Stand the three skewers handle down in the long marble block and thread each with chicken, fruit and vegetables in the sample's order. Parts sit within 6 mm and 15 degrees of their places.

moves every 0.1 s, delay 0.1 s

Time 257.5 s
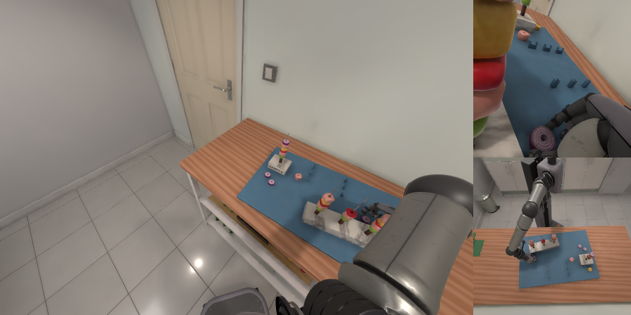C546 R625648313463593498494500600015t512519604i513557605m505536561r492534554e589561286

R510447483500520500500m500500497e483465504
R513445478500522500500t501506499i500495499m500500497r500500498e484467502
R513445477500523500500t501507499i501493499r500500498e483467500
R509444478500524500500t501509498i501491498m500500497r500500498e480467501
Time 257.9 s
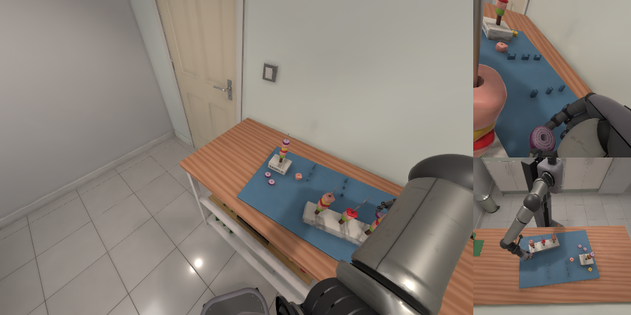C546 R629632308463593506515500599015t513519604i513558605m505536558r492534552e583549287

R500443484500524500500t501510498i501490498r500500498e471465504
R490442491500524500500t501511497i501489497m500500498r500500498e462464507
R479444498500523500500m500500498r500501498e452464510
R470448501500523500500t501512497i502488497e444467511
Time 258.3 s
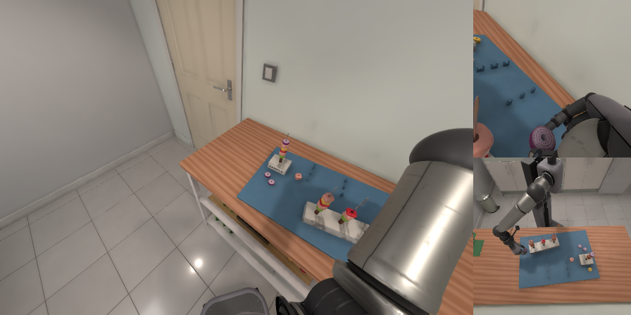C546 R629613303466593516543500591014t513520604i513557605m505536555r492534549e571537289

R464456497500522500500m500501498r500501499e441472509
R463466490500520500500r500501499e444478506
R468478484500515500500e458485502
R476489483500509500500e474491500
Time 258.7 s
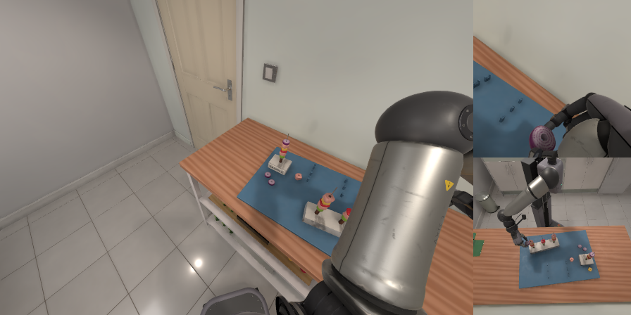C546 R617598301472593524566500576015t513520604i514557605m505537553r492536548e552528292

R486496487
R494499493500501501500t501508499i500492498r500501499
R498499498t501505500i500495499
Ri500495499m500500501r500500501
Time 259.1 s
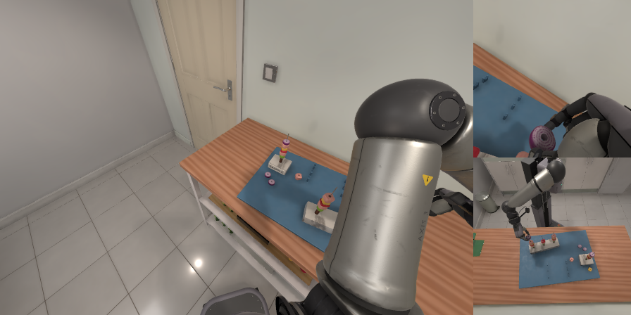C546 R614597298473593526568500573015t513519604i513557605m505537553r492537547e549527291

Rm500500502r500499502
hold
R499501499t501510498i501491498
R500504499t502514496i502487496
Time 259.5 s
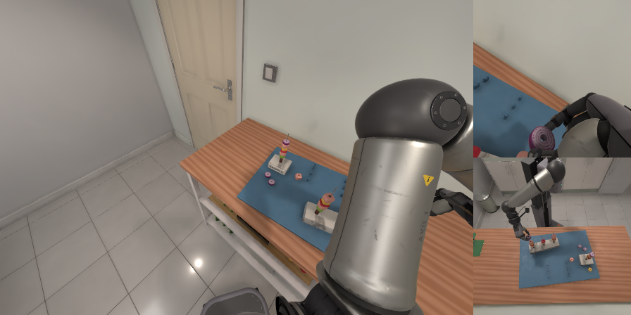C546 R614597298472593525568500573016t513519605i513557605m505537555r492536549e549527291

R500507499m500500499r500500499
R499507499t501515496i501486496
R499507499
R498506500t501514497m500500499r500501499
